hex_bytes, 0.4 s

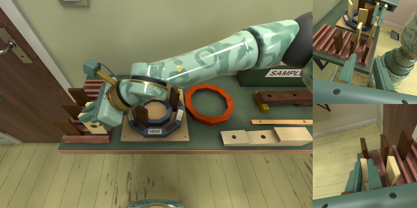R -184 326 200, -82 58 -1, -1 0 100, 12. L -391 273 201, 83 54 11, 13 0 -99, 34. Base. Head 0 54. Camera 472, 0 81 59, 100 0 0

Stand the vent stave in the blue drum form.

65982140B800800800FFE800800800800800800B05800800800800800
